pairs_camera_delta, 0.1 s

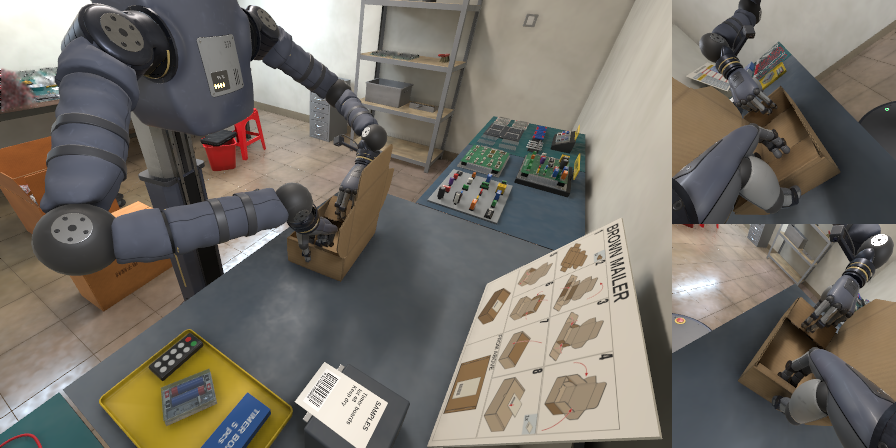R -61 74 771, -7 84 53, 44 -45 78, 3, tips 16 35 124, 25 53 124, 5 54 122, -10 43 56, -22 42 51. L 31 -37 917, -9 86 50, 43 -42 80, 48, tips 15 -16 124, 24 -78 125, 6 -80 125, -10 -40 66, -21 -39 59. Base. Camera 557, 5 -81 -58

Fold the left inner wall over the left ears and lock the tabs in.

R: position x=+0 y=+0 z=+0 rotation rx=+0.1 ry=+0.0 rz=+0.0 grip=-3 thumb thumb_x=+5 thumb_y=+33 thumb_z=-15 index index_x=-6 index_y=-18 index_z=-9 middle middle_x=+0 middle_y=-16 middle_z=-10 ring ring_x=+0 ring_y=+0 ring_z=+0 little little_x=+0 little_y=+0 little_z=+0 | L: position x=+1 y=+1 z=+2 grip=-11 thumb thumb_x=+0 thumb_y=-8 thumb_z=-1 index index_x=-1 index_y=+5 index_z=-1 middle middle_x=+0 middle_y=+4 middle_z=-1 ring ring_x=+0 ring_y=+0 ring_z=-2 little little_x=+0 little_y=-1 little_z=-2 | base forward=+0 left=+0 turn_left=+0.0
